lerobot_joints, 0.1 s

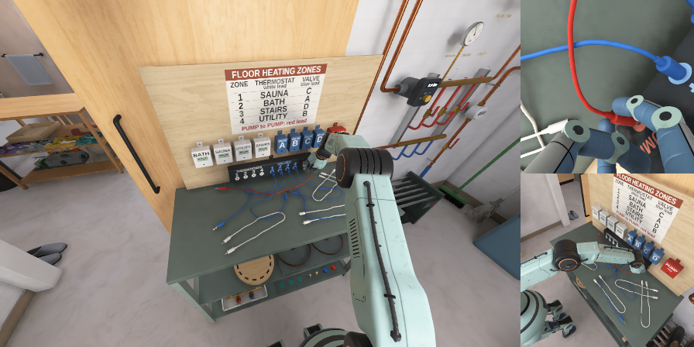R joints 26 55 54 18 45 -35, 678 -289 58, 37 0 -93, 93 0 37, 23, tips 0 28 102, 14 7 147, -13 7 146. Torso joints 277. Base. Camera 53 186 685, 72 -21 -66, -28 -96 0
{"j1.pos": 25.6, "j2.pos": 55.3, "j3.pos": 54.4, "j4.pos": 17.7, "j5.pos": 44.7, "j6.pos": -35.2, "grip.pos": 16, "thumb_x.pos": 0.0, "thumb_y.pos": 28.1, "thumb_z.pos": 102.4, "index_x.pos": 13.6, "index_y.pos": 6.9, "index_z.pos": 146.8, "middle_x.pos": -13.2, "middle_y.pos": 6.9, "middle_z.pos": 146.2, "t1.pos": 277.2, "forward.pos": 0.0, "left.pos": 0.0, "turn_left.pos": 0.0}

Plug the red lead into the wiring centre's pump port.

{"j1.pos": 25.6, "j2.pos": 55.3, "j3.pos": 54.6, "j4.pos": 17.7, "j5.pos": 44.6, "j6.pos": -35.2, "grip.pos": 5, "thumb_x.pos": 0.0, "thumb_y.pos": 28.1, "thumb_z.pos": 101.9, "index_x.pos": 2.3, "index_y.pos": 1.7, "index_z.pos": 141.7, "middle_x.pos": -1.8, "middle_y.pos": 1.4, "middle_z.pos": 141.7, "t1.pos": 277.2, "forward.pos": -0.1, "left.pos": 0.0, "turn_left.pos": 0.0}
